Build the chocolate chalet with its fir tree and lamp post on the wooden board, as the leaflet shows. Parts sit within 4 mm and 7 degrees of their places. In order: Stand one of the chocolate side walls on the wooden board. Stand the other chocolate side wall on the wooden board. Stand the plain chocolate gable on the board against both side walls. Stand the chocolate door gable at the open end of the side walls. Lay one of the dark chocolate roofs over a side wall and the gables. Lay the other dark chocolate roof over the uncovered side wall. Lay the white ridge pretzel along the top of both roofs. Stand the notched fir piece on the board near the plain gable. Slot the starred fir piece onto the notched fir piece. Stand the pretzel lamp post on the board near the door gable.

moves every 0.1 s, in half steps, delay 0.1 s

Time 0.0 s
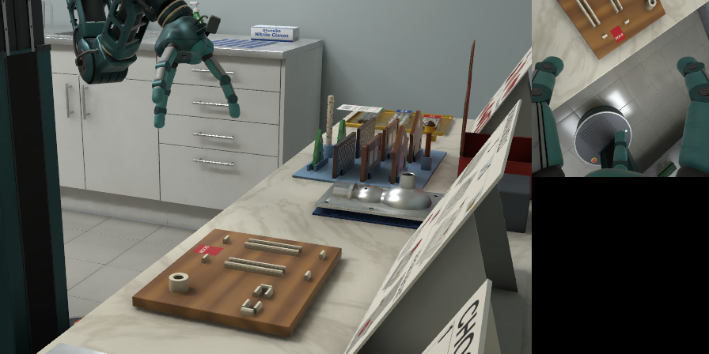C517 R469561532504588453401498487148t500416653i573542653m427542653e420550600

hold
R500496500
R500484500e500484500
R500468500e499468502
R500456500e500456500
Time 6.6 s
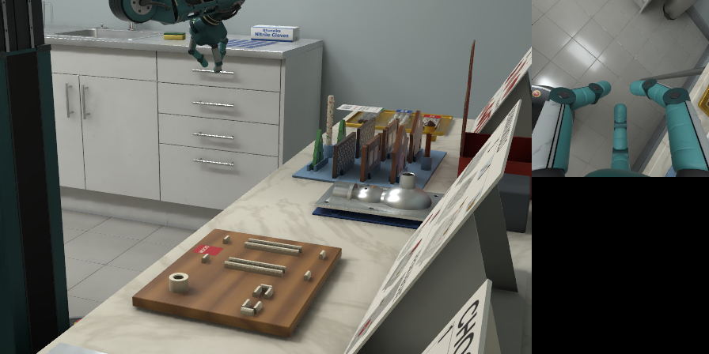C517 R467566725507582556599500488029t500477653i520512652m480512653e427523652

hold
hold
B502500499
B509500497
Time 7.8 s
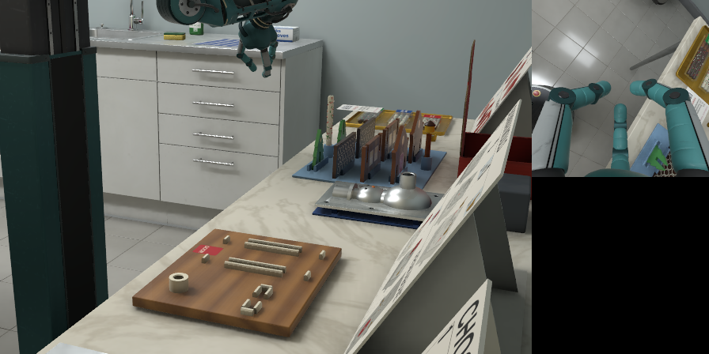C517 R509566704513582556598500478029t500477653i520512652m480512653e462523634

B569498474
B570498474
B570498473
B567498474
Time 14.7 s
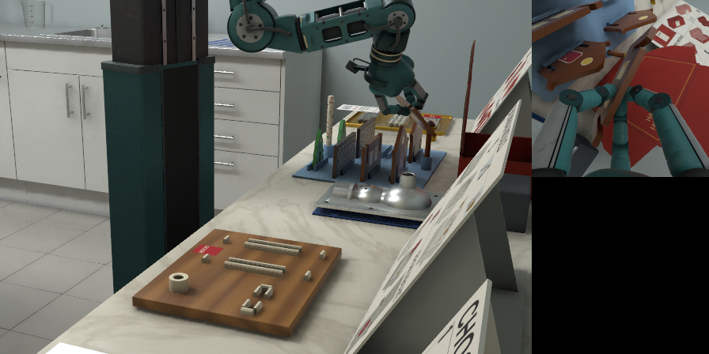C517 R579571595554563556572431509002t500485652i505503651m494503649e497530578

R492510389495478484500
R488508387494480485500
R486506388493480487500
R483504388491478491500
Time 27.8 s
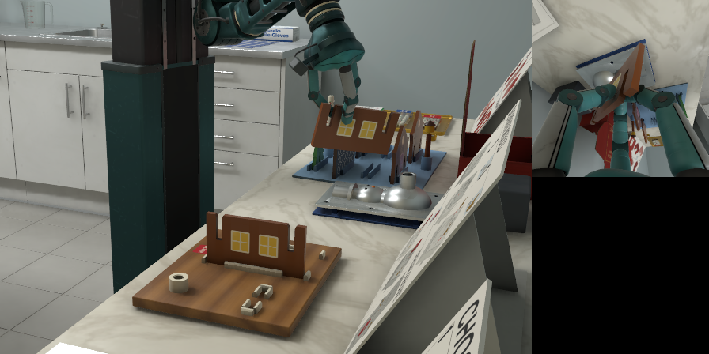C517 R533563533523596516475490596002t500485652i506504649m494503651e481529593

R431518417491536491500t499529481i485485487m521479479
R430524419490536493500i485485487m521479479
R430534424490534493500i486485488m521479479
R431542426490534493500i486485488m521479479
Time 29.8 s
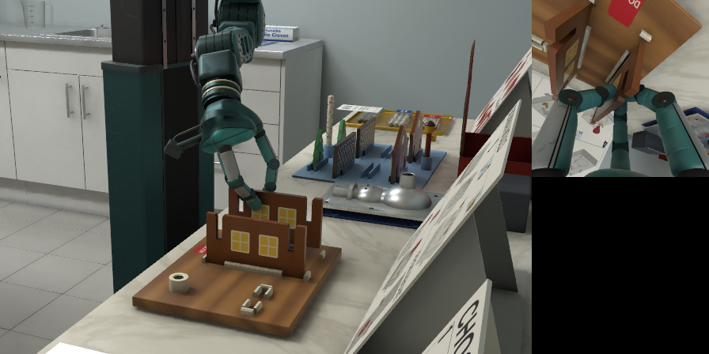C517 R500590500539591485533501594002t500485652i506504649m494503651e490530590

R500516500t499530480i491485491m518477480
R500514500500500500500i491485491m518477480
R500510500t499530480i491485492m518477481
Rt499530480i491485492m518477481
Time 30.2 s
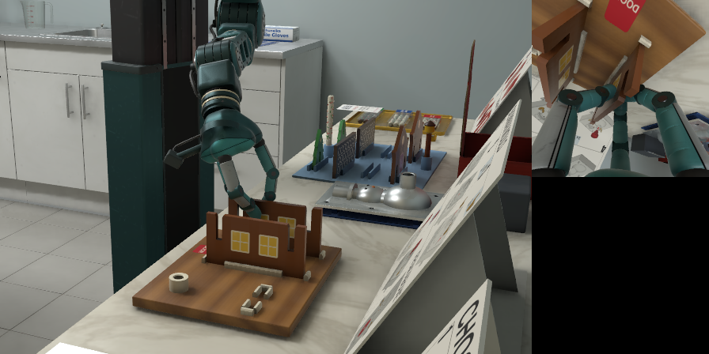C517 R500593499539591485533501594002t500485652i506504649m494503651e490530589

R499502502t499530480i492485492m518477481
Rt499530480i492485492m518477481
Rt499524486i492492495m517485486
Rt500508496i498496498m505493496
Rt500499500i501500500m499500500
Rt500499500
Rt500499499i502501500m499501499
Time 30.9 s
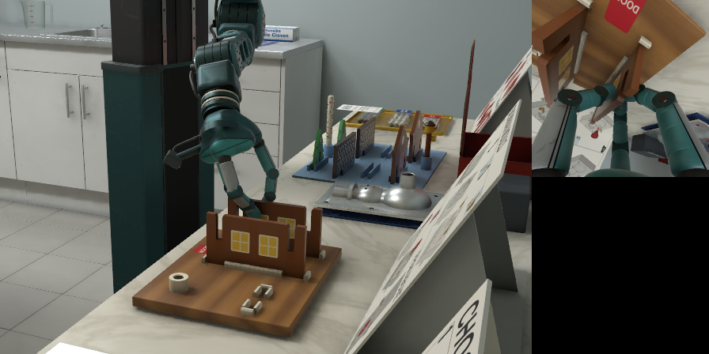C517 R500593500539591485533501594006t500483653i507504649m493504651e490530590

Rt500499499i502501500m498501499
Ri502501500m498501500
Ri502501500
R500496500t500497500i504502501m497502501
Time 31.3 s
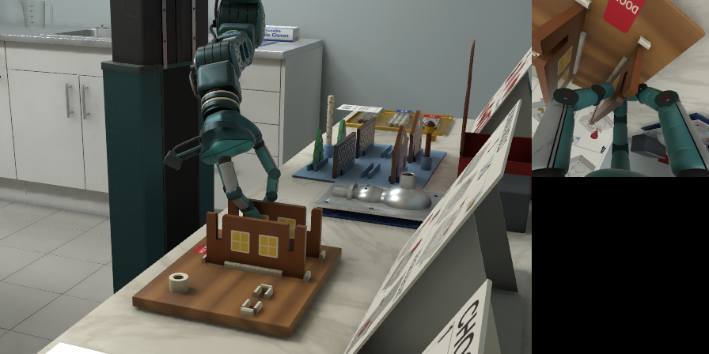C517 R500593500539591486533501594010t500481652i509505649m491505651e490530590

R497480501t500495500i507504502m491505501
R492462502i507504502m491505501
R491450504503502499500t500499501i506503502m493504501
R497448510505502498500
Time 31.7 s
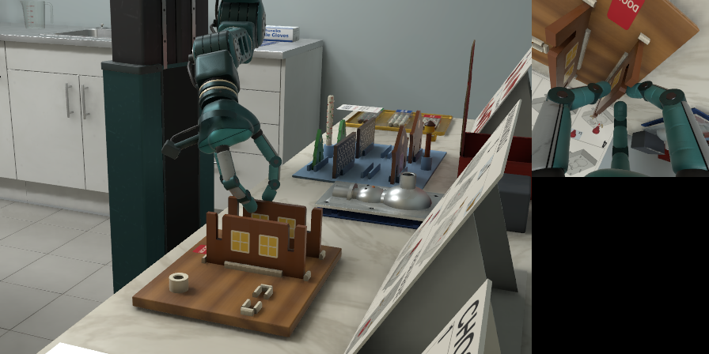C517 R499586500539591486534500594025t500477652i517510651m483510652e491530590

R517454527516506500500i502501501
R541464547525512500500t500498500i503502501m497502501
R560474562530514500500t500498500
R570484572530514498500m498501500
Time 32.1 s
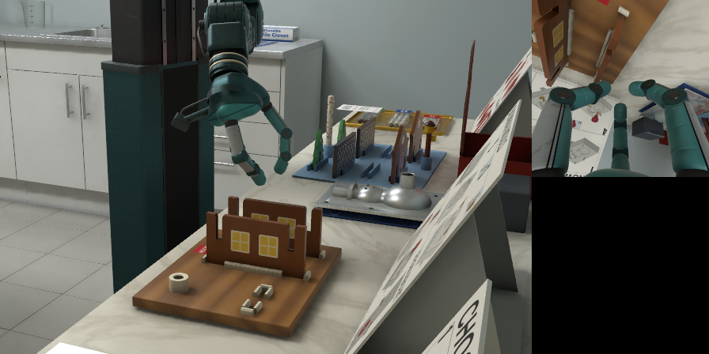C517 R506578509539592497541486590030t500476653i520511653m480512653e489530593

R576492578530514498500
R577496580529512497500
R576498578526510498500
R576500578526510498500
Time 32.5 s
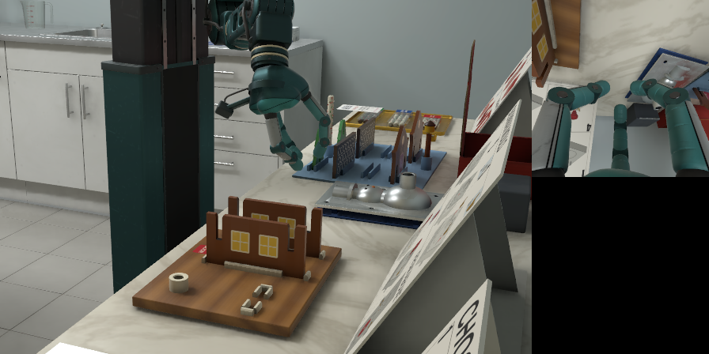C517 R523577526540591511549468581031t500476653i520512653m479512652e484529595

R577502580526510498500
R577502580524510497500
R577502580523510499500
R576502582523510499500
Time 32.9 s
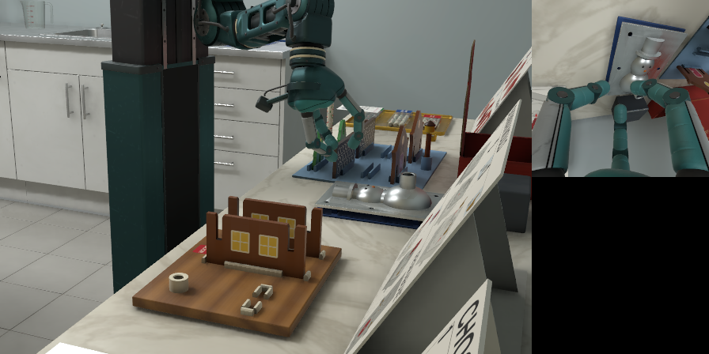C517 R539577543542588523555455571031t500476653i520512653m479512652e480529590

R576502582523510499500
R575502584523510499500
R575502584522510501500
R573502585522510501500
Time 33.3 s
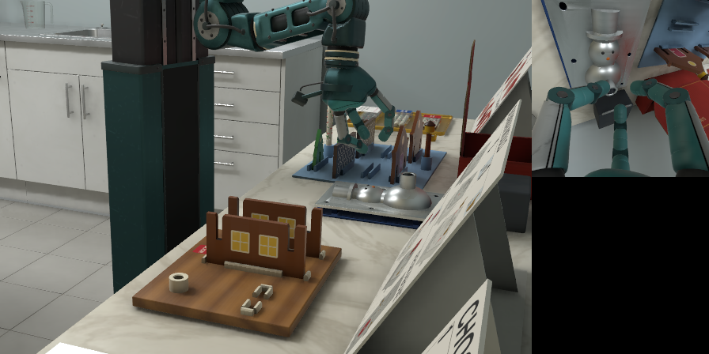C517 R555578561544584532561446558031t500476653i520512653m479512652e483530584

R573500585521510500500
R572498586520510502500
R571498588521510502500
R569496592520510504500
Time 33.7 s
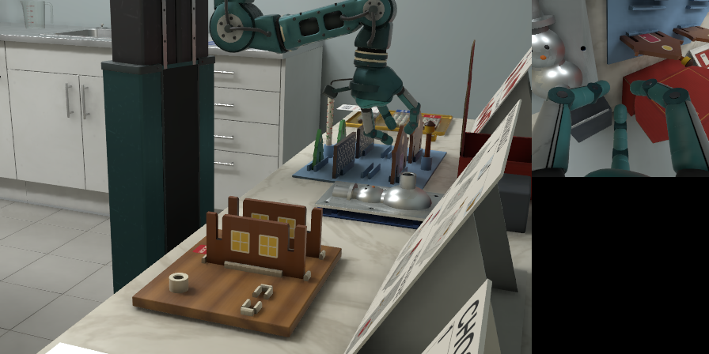C517 R570577579546580539566440545031t500476653i520512653m479512652e492530580

R566496592519510506500
R563496593519510506500
R560494596519512508500
R555492600517512511500
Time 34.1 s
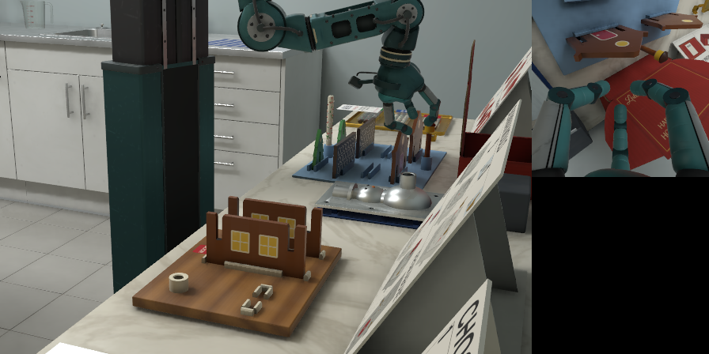C517 R584576599546577545572438531031t500476653i520512653m479512652e504529580

R547492603515510515500
R539492605514510517500
R530492609513510518500
R524492611511512522500
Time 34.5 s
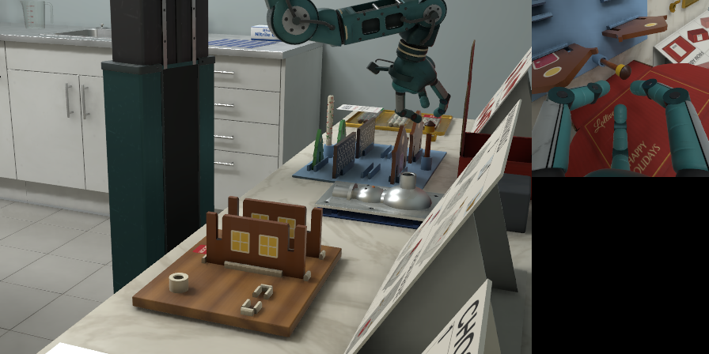C517 R592575621540578548581445520031t500476653i520512653m479512652e518525585

R517494612511512526500
R510496608512512529500
R505500591510510528500
R504502573509510525500
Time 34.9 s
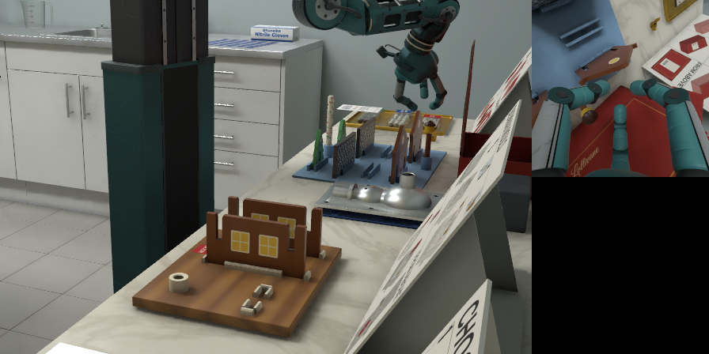C517 R595575643529581551592462509031t500476653i520512653m479512652e531518594

R502504547507508520500
R501504523504506514500
R498502508503502506500
R499500502
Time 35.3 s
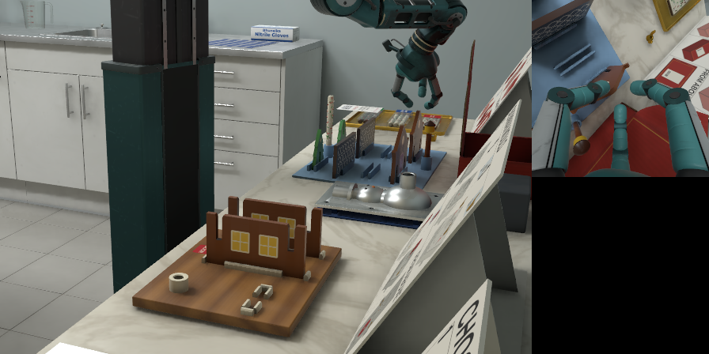C517 R595575650523582552596472503031t500476653i520512653m479512652e537514598

hold
hold
R502518505
R503534511
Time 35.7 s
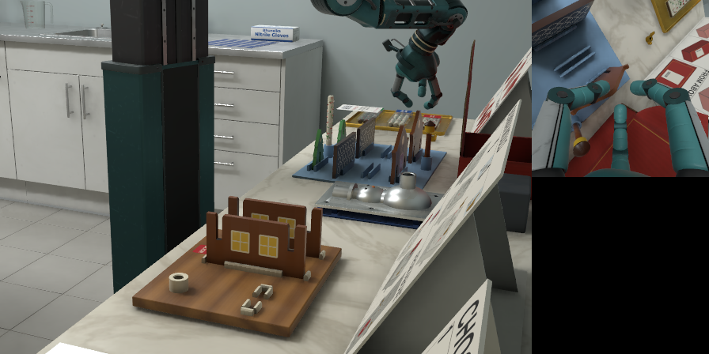C517 R595577650523582553596471503031t500476653i520512653m479512652e538513598

R505536512
R504528509
R503518504
hold
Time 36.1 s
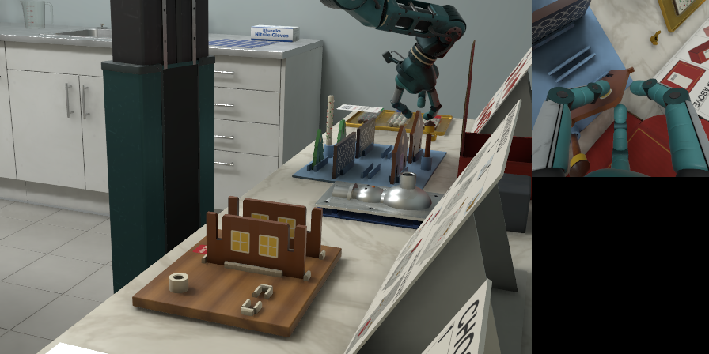C517 R596583652522582553596472503031t500476653i520512653m479512652e541511600

hold
Rt500503500i497498500m502499500
Rt500506500i495497500m504498500
hold
Rt500506500i495497500m504498500
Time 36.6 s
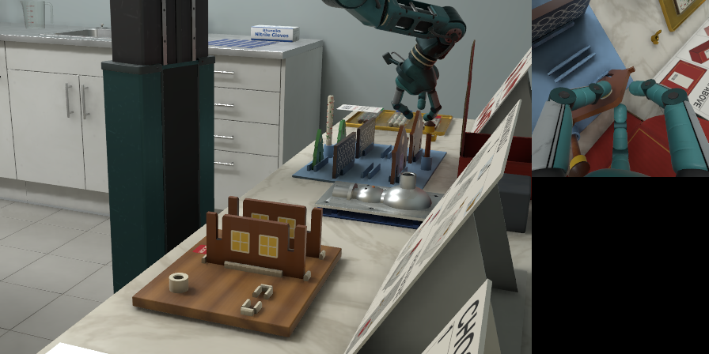C517 R596583652523582553596471503024t500480653i517510653m481511652e541510600

Rt500506500i495497500m504498500
Rt500506500i495497500m504498500
Rt500506500i495497500m504498500
Rt500506500i495497500m504498500
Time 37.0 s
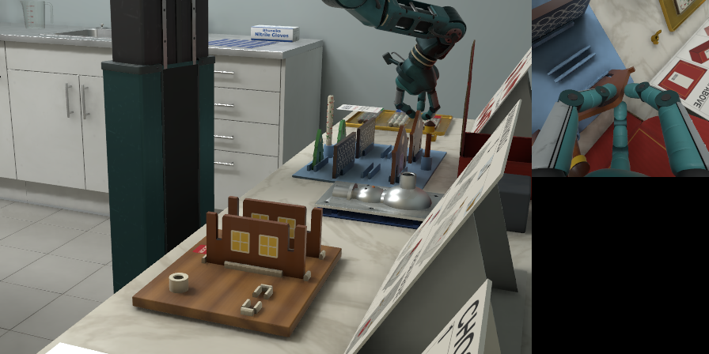C517 R596583652523582553596471503012t500487653i512507653m486508652e541511600

Rt500506500i494497500m504497500
Rt500500499i494497499m500500499
Rt500510494i487493492m513493493
Rt500520488i477487482m524486484
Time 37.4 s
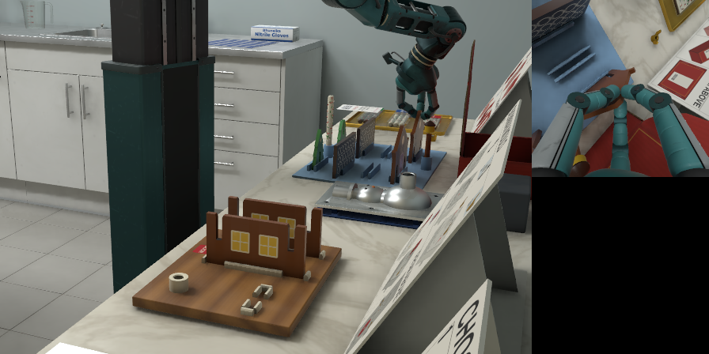C517 R596583652523582553596471503006t500490653i508504654m487508653e541511600

R500498500t500520488i478487482m524486483
R500480500i480488484m523487484
R500462500t500518489
R498458499
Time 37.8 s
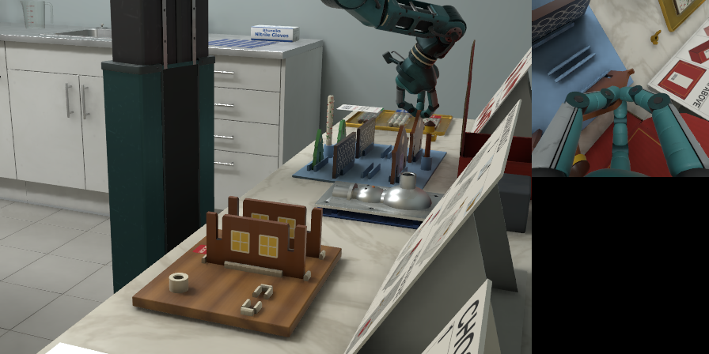C517 R596581652523582553596472503001t500492652i505503652m489507652e539512599

R498464499t500519488i479488483m524486483
R500478500t500522486i476487480m527484480
Rt500524484i474485477m529482476
Rt500525483i473485476m530481475
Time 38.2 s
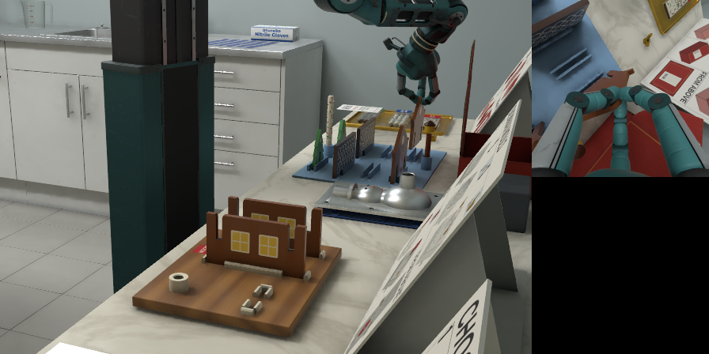C517 R596575652523582553596471503001t500492652i505503651m489507652e538513599

Rm530481475
R498496499m530481475
R494484490503512499500m530481475
R489470478504528500500m530481475
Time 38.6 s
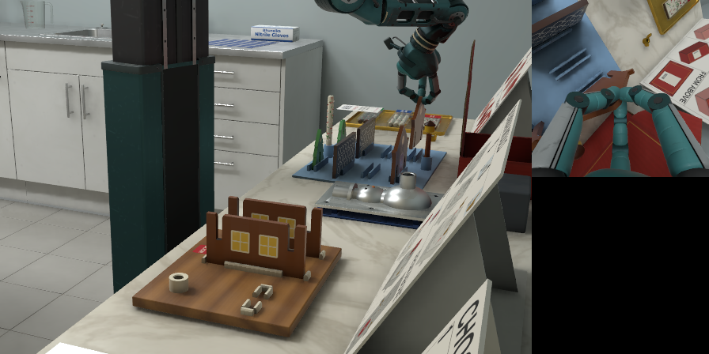C517 R596574652523582553596471503001t500492652i505503651m489506652e537514598

R483454456506542501500m530481475
R474442438508550502500m530481475
R469440422509554500500m530481475
R467442414507554499500t499525484i474485477m530481475
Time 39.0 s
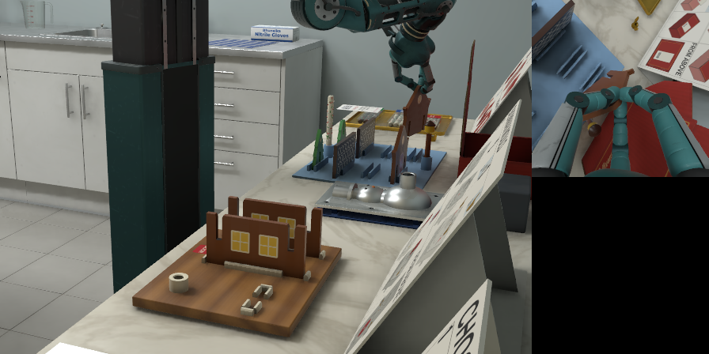C517 R592564642538580547592473471001t500492652i505503651m489506652e521524589

R468448408506552501500t499525484m530481475
R467454405506550501500t499525484m530480475
R467464401504548500500t499525483m530480475
R465472397502548501500t499525483m530480474
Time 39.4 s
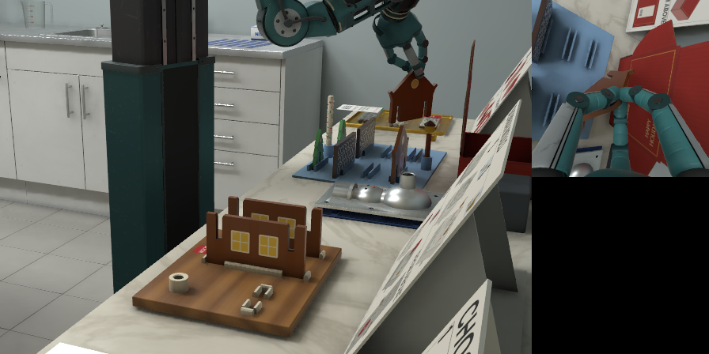C517 R585553621554578533574475438001t500492652i505503651m489506652e505529582

R463480396501548503500t499525483m530480474
R463486396501548503500t499525483m529480474
R463492396501548503500t499525483m529480474
R463496396500546504500t499525483m529480474
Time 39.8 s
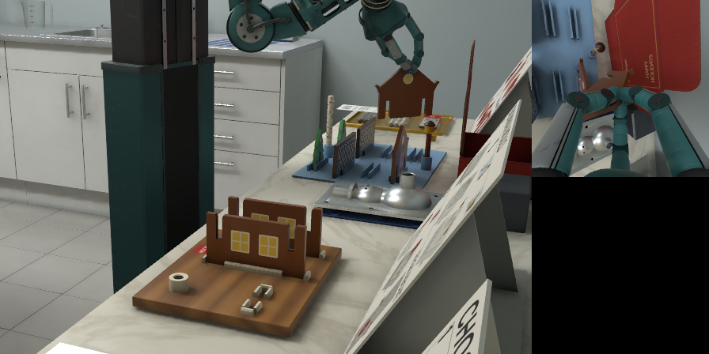C517 R576549599560578514549477416001t500492652i505503651m489506652e491531580

R460498397500546504500t499525483m529480474
R461500395498548504500t499525483m529480474
R459502394497548505500t499525483m529479474
R459504396497548505500t499525483m529479474
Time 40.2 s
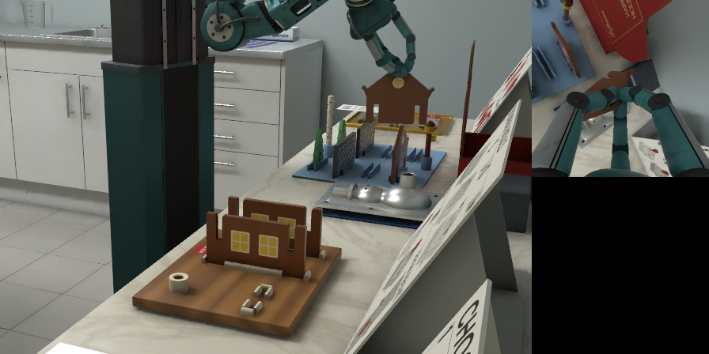C517 R568548576559580494519479404001t500492652i505503651m489506651e482530584

R458504398497548505500t499525483m529479475
R459504396495548504500t499525483i474486478m529479475
R456506397495546504500t499525483m529479474
R454506396495546504500t499525483m529479474
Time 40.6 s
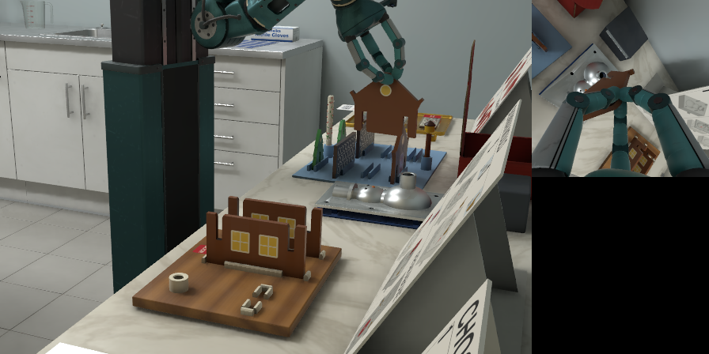C517 R558549554551582474486478403001t500492652i505503651m489506652e480530588

R454506396497546505500t499525483i474486478m529479474
R454506396497546505500t499525483m529479474
R451506396497546505500t499525483m529479474
R451506396497546505500t499525483i475486479m529479474
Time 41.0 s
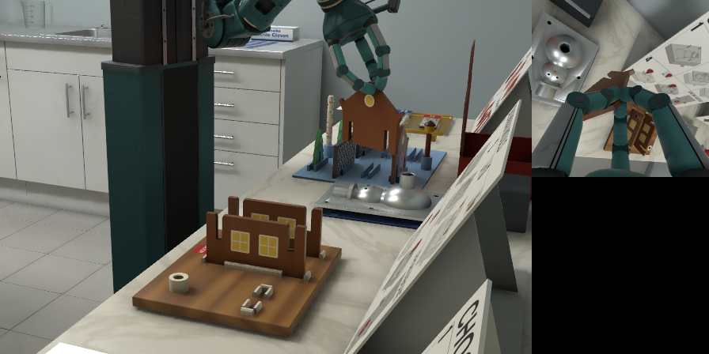C517 R547550533537583458456476413001t500492652i505503651m489506651e485530588

R451506396496546503500t498525483m529479474
R449506397495546504500t498525483m529478474
R448506399497548505500t498525483i475486479m529478474
R446508398497548505500t498525483i475486479m529478474
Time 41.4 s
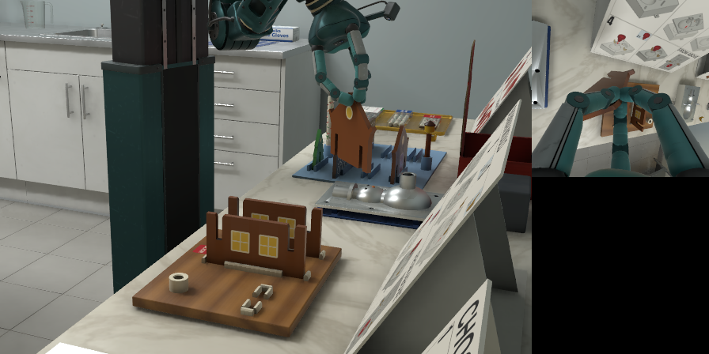C517 R535551511519583448431474433001t500492652i505503651m489506651e489531581

R447512396497550505500t498525482i475486479m529478473
R448514399497552505500t498525482i475486479m529478473
R450516407498552504500t498525482i475486479m529478473
R455520419498552504500t498525483i475486480m529478473
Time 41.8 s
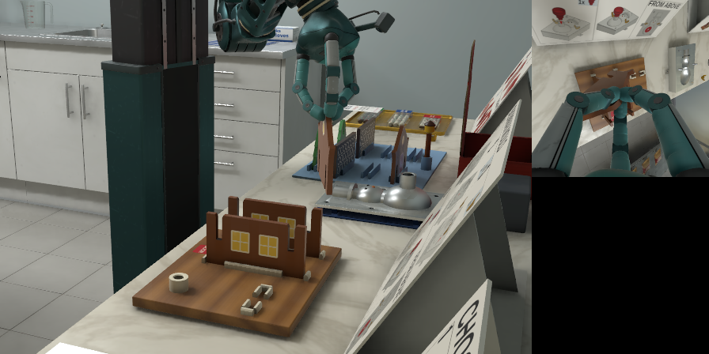C517 R523554490497583444412471462001t500492652i505503651m489506651e492530571

R469520440498542504500t498525483i475486480m530478473
R481516464496530503500t498525483i475487480m530478473
R491510484496518503500t498525483i475487480m530478473
Rt498525483i476487480m530478473
